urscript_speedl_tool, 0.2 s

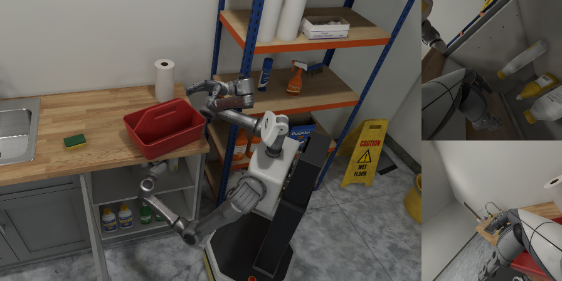R 26 813 1152, -61 17 -77, -79 -6 61, 104, tips 9 -10 133, 25 112 135, 7 113 135, -11 113 131. L -188 1299 1242, -40 -4 91, -91 5 -40, 38, tips 12 -13 134, 17 -88 136, 6 -47 80, -11 -44 71. Camera 1541, 6 68 73, 100 -9 0

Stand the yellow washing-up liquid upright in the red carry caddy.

speedl(in_tool([0.000, 0.000, 0.000, 0.00, 0.00, 0.00]), a=5) # right
rq_move(0) # right
set_thumb([0.000, 0.000, 0.000]) # right
set_index([0.000, 0.000, 0.000]) # right
set_middle([0.000, 0.000, 0.000]) # right
set_ring([0.000, 0.000, 0.000]) # right
speedl(in_tool([0.003, -0.049, 0.163, 0.07, -0.10, -0.04]), a=5) # left
rq_move(179) # left
set_thumb([0.001, 0.002, 0.000]) # left
set_index([0.000, 0.003, 0.000]) # left
set_middle([0.000, 0.005, 0.004]) # left
set_ring([0.001, 0.002, -0.002]) # left
